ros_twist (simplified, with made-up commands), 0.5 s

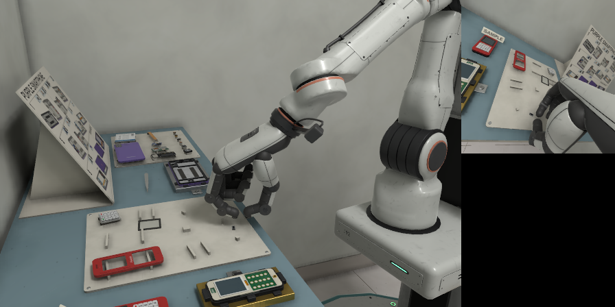R 504 -21 18, 0 -1 -100, 84 -54 0, 0, tips 24 53 155, 26 81 157, 9 62 105, -14 57 94, -31 55 84. Base. Camera 829 577 394, -43 -84 -34, -89 45 -1

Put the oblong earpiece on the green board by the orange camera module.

twist: {linear: {x: 0.042, y: 0.009, z: -0.030}, angular: {x: 0.00, y: 0.00, z: 0.00}}
gripper: {position: 0.000}
thumb: {thumb_x: 0.000, thumb_y: 0.000, thumb_z: 0.000}
index: {index_x: 0.000, index_y: 0.000, index_z: 0.000}
middle: {middle_x: 0.000, middle_y: 0.000, middle_z: 0.000}
ring: {ring_x: 0.000, ring_y: 0.000, ring_z: 0.000}
little: {little_x: 0.000, little_y: 0.000, little_z: 0.000}
cmd_vel: {linear: {x: 0.000, y: 0.000}, angular: {z: 0.000}}
